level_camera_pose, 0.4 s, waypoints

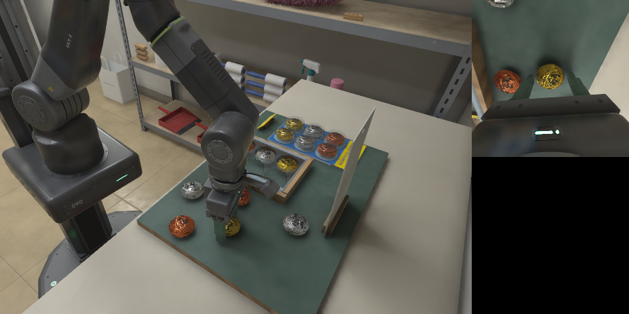R -5 535 421, 0 100 0, -33 0 -94, 69. Base. Camera 573, 2 64 77, 100 -3 0
R499634355500600500467500406069 B500500500

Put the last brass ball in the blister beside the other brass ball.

R499634355500600500467500406049
